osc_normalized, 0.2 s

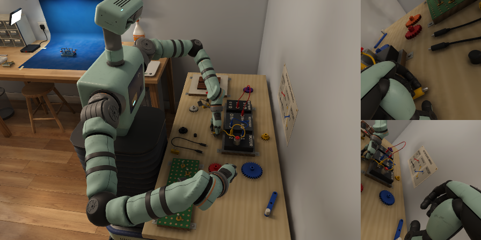R 482 -360 251, 15 26 -95, 48 82 30, 14, tips 14 21 90, 14 58 91, 5 37 63. L 410 119 -1, -16 -7 -98, -39 92 0, 14, tips 14 -21 91, 14 -58 91, 5 -36 63. Base. Camera 460 -849 907, -17 75 -64, 98 17 -6

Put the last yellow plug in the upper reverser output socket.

[0.000, 0.000, 0.000, 0.000, 0.000, 0.000, 0.65, 0.000, 0.000, 0.000, 0.000, 0.000, 0.000, 0.000, 0.000, 0.000, 0.000, 0.000, 0.000, 0.000, 0.000, 0.000, 0.65, 0.000, 0.000, 0.000, 0.000, 0.000, 0.000, 0.000, 0.000, 0.000, 0.000, 0.000, 0.000]
